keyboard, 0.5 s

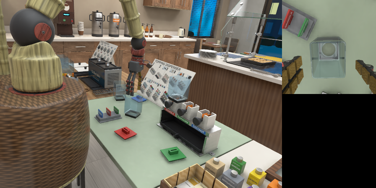R -4 416 1127, -1 100 0, 44 1 90, 102. Base. Camera 1337, 3 36 93, 100 -8 0

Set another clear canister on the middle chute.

> f50 s2 e1
